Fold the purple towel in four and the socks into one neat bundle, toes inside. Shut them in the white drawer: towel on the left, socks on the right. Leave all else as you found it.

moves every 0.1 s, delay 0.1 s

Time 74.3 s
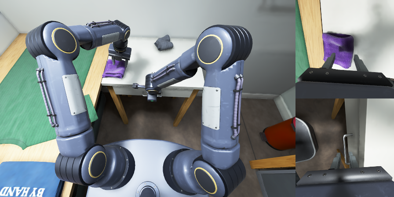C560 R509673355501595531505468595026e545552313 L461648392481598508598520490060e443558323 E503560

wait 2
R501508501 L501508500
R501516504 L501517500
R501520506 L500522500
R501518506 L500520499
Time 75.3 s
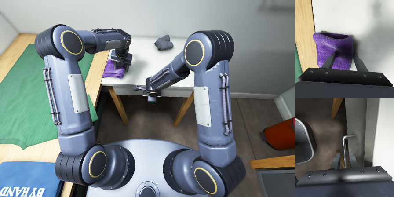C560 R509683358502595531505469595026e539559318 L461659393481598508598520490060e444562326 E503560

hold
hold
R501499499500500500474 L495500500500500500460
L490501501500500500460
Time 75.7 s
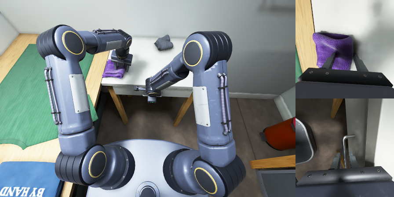C560 R509683359502595531504468595026e539559318 L461659393480598508597520490060e444562326 E503560

L486502501500500500460
L485503501e489504501
Re503502502 L489502500500500500490
L493502499500500499490
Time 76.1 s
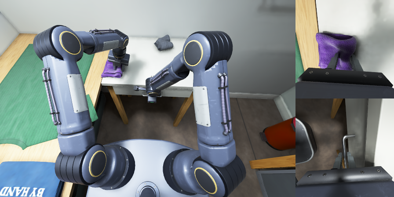C560 R510683359502595531504468595010e540559318 L456660394480598508597521490026e440563326 E503560

L498503499500500499490
R500500497 L499503499500500500490
R499500490 L500502499500500500490
R499500481499501500500 L500502499500500500490
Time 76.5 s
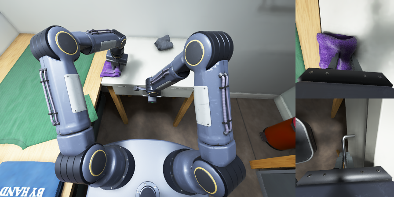C560 R510683358502595532504468595010e539558317 L454659394480598508597521490029e440563326 E503560

R498500470497501500500 L502502498499500499490
R498500463496501501500 L502502498499500499493
R498500459496500501500 L497492499500500499490
R497500456495500501500 L495481498500500499494
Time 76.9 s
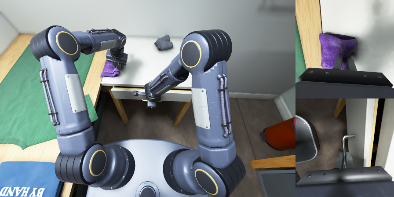C560 R509683346502596529504471596010e535554313 L454659394480598508597521491012e440562326 E503560

R497500455495501501500 L491469499500499499494
R497500454495501501500 L488459499500499500493
R497500455495501501500e492494491 L489454495500499500493
R497500455495501501500 L492452489500499500493
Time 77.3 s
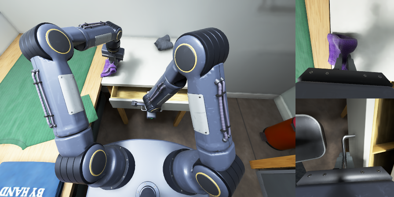C560 R508683329502597524504476597010e530551307 L450646394480598508598520492011e437556320 E503560

R497500458495500501500 L502460476500499500494
R498500460495500501500 L511470464500499500494
R498500467 L519481455500498500494
R498500475497501501500 L522489453
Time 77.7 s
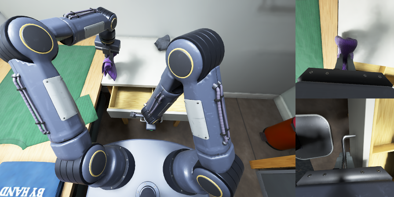C560 R508683313502598518504482598010e525549302 L452631383481598508598520493011e435545308 E503560

R499500487 L522496455
L520500458499498500500
L517502463
L515503468
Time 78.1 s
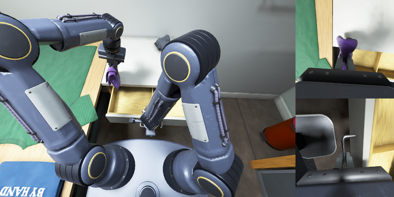C560 R507683309502599517504483598010e524549302 L460630365480598507598520495011e436539299 E503560

L511502475500499500500
L508501482
L505501491
L502500496500499500500
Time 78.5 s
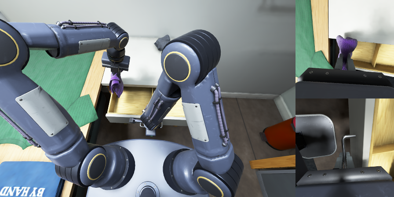C560 R507683309502599517504483599010e524549302 L464631356480598507598520495011e436537295 E503560

hold
hold
hold
hold
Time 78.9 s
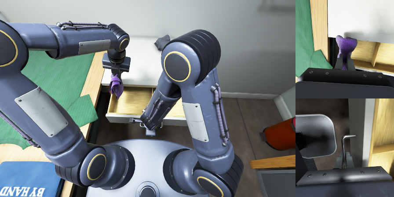C560 R507683309502599517504483599010e524549302 L464631356480598507598520496011e436537295 E503560

R499500499500501501519 L501500499
L501507495500499501500
R499499500 L500516490
R499498500 L499522486501499502500
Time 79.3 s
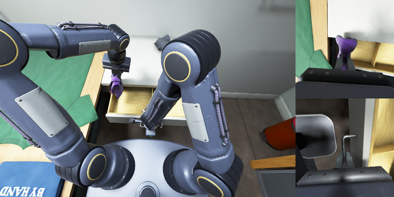C560 R507683308502599517504483599012e524549302 L465633355480598506598521496011e436538296 E503560

R500496501 L500526484501499502500
R501488500499500501500 L501528485500499502500
R501477499498499501500 L501529487500499502500e504507514
R501463498498498500500 L501528491500499502500
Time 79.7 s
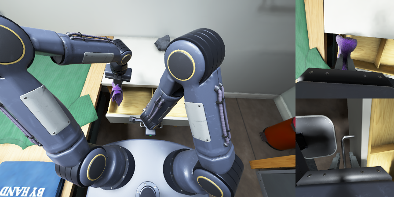C560 R507680309501599516504484599029e532546301 L464644349477597507597523496011e438539299 E503560

R503453499497497499500 L500529493500499503500
R510446508497496500500 L501530496
R519446520499496500500 L502531498501500503500
R529454534503496500500 L504530498
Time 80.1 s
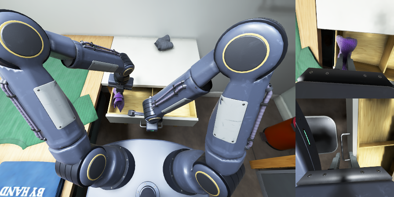C560 R510660311500599512500488599029e558538295 L465657347475597506597525497011e442543307 E503560

R536465544506496501500 L506529498501499503500
R539471551507496501500 L510528499
R537474554508495501500 L514526499500499503500
R529480558508495501500 L518523499500500503500
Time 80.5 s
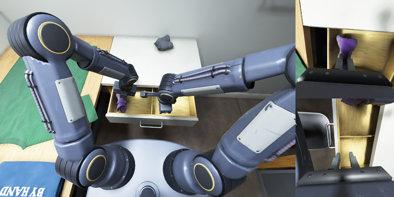C560 R523646329498598520494480598029e575536285 L468669347472596507596528497011e450549316 E503560

R521486564508495501500 L521522498501500503500
R513493567508496500500 L523519498
R509497569508496500500 L525517498500499503500
R507498569508496501500 L526515498500499503500
